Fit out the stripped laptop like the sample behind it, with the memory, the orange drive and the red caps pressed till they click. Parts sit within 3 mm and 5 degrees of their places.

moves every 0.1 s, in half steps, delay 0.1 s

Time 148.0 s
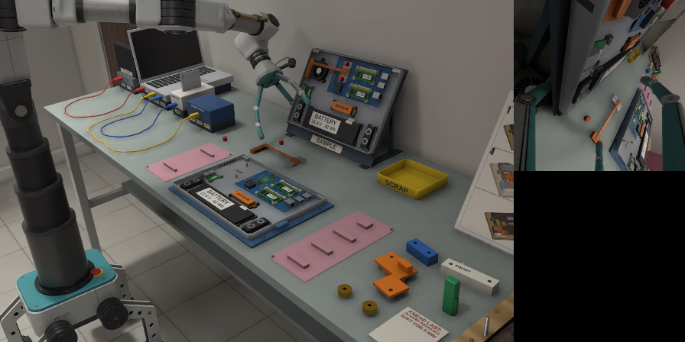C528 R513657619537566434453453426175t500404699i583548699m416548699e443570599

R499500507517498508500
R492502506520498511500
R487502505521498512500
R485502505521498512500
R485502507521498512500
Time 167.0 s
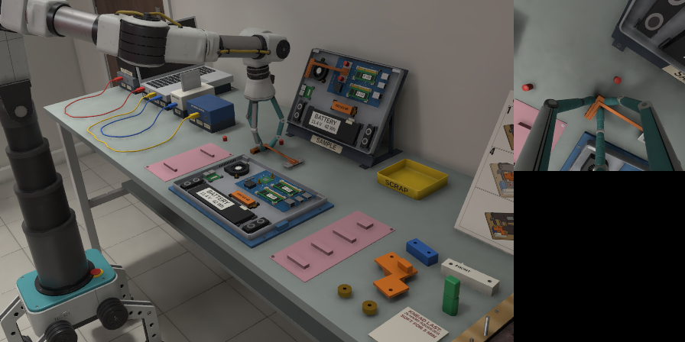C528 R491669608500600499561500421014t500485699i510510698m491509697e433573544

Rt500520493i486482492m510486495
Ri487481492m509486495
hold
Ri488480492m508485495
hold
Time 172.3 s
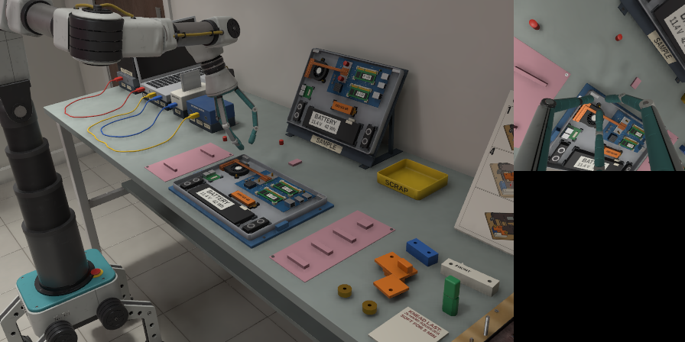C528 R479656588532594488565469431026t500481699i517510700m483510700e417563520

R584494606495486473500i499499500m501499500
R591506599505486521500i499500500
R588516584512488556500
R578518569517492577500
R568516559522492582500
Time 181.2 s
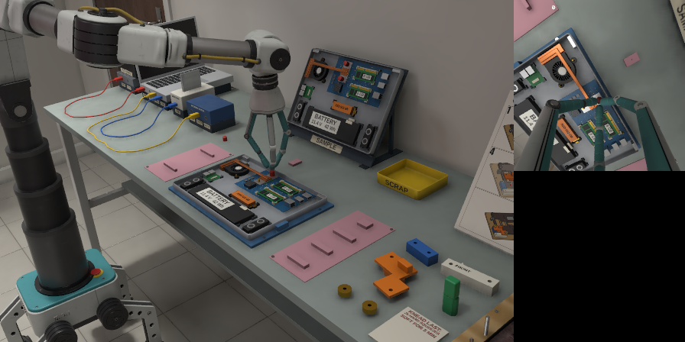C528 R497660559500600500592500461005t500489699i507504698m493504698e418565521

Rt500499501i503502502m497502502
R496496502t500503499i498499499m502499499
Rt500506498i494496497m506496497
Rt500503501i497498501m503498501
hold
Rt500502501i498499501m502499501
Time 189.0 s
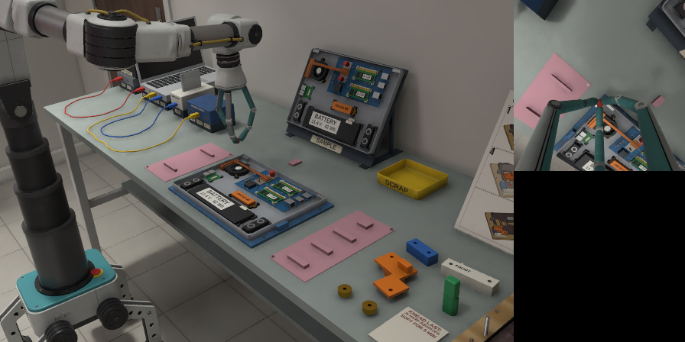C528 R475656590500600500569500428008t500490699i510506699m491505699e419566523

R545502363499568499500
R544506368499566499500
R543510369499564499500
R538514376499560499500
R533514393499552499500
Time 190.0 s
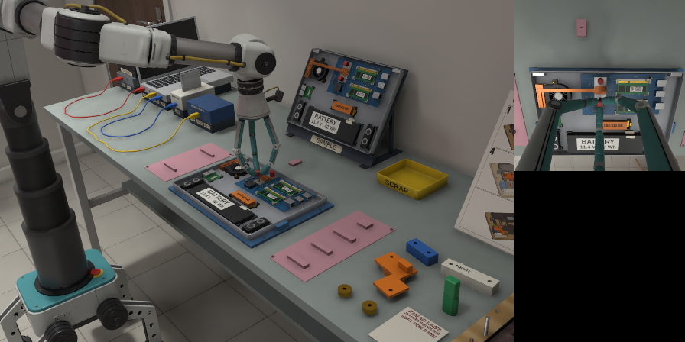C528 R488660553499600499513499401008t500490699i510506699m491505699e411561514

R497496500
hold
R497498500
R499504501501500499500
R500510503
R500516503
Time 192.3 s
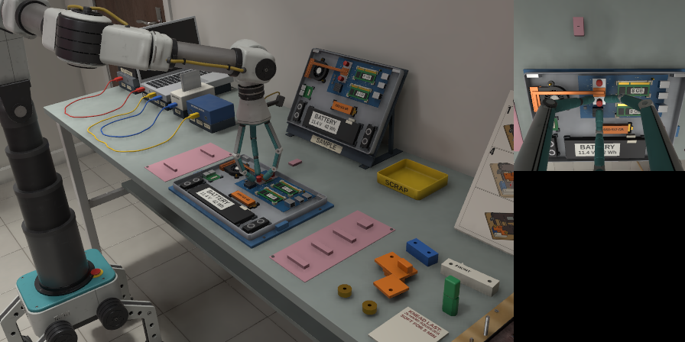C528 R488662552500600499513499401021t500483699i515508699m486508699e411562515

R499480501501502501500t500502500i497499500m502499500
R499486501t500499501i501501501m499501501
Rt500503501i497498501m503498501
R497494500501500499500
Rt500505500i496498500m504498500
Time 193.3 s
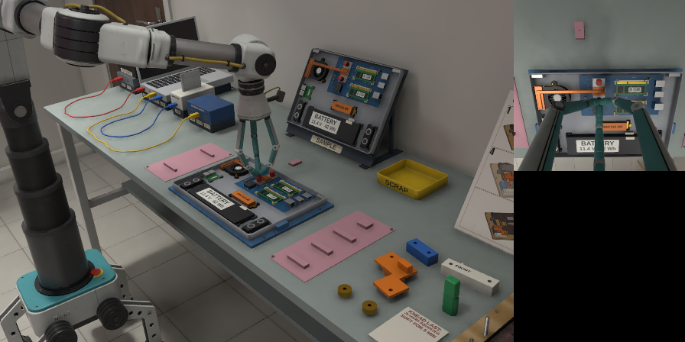C528 R489660553500600500512500401000t500494700i505503700m494503700e411561514

R497528500
hold
R499524501t500508497i489493496m511494497
hold
hold
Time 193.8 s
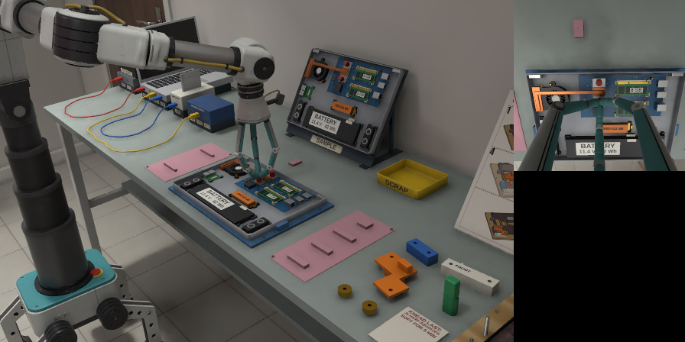C528 R488662552501600500512500401000t500495699i505504700m494504699e411562515

R499500501
R499478501
R496452502497500494500t500505498i492495497m508495498
R493430502495500485500t500500499i498499498m502499499
R486422497492500470500t500493500i506503499m495503500
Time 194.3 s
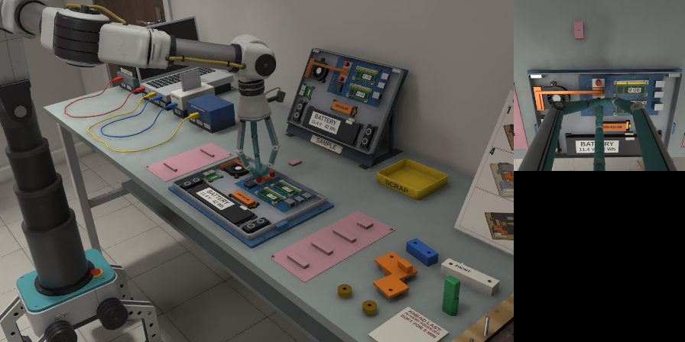C528 R489657552503600499512499401000t500494699i505503700m495503700e410560513

R482430499489500462500t500498500i502501499m499501499
R482440499488500455500t500494500i506503500m495503500e437454453
R482448499488500452500t500497500i503502500e435458458
R482452499486500451500t500492500i507504500m492504500e436462460
R480452498488500449500t500497500i502501500m497502500e444468469
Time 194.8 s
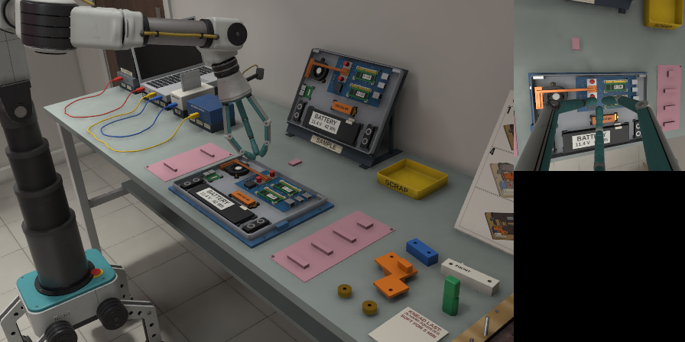C528 R488646551531595491510487401014t500486699i512507699m488507699e398551505

R482452499486500451500t500493500i506503500m494503500
R482454499486498451500t500497500i503502500m497502500
R483456498486498451500t500492500i507504500m493504500
R484456499488498449500t500498500i503502500m498502500
R484456499488500449500t500493500i506504500m494504500
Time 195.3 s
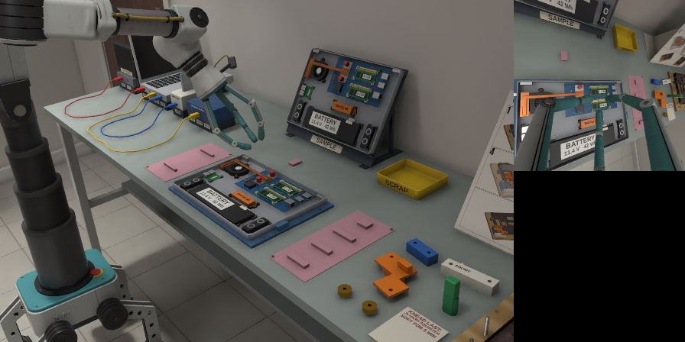C528 R487636550560578483504476403032t500477699i520511699m481511699e388545500

R487460499488500452500t500491500i508505500m492505500
R490468502491500466500
hold
hold
hold
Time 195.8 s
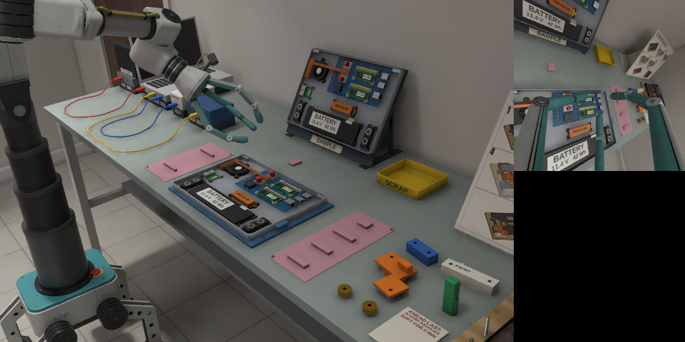C528 R487630549575563479498470405051t500468699i527516699m473516699e385544499

hold
hold
hold
hold
hold
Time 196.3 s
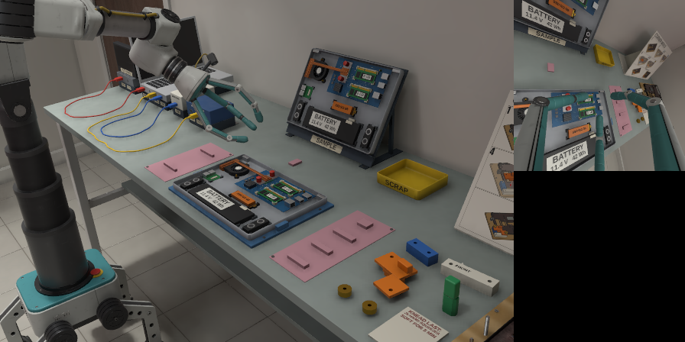C528 R487630549575562479498470405051t500468699i527516699m473516699e386544499

hold
hold
hold
hold
hold
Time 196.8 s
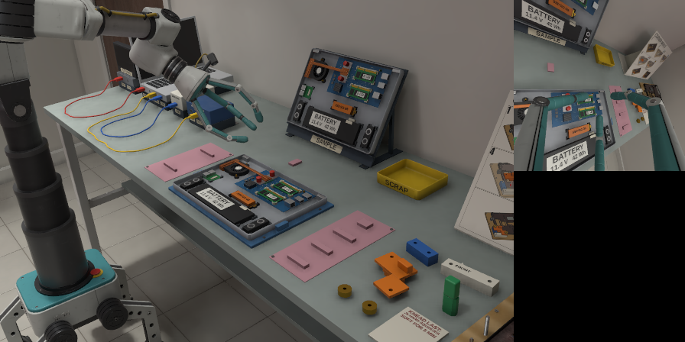C528 R487630549575562479498470405051t500468699i527516699m473516699e386544499

done
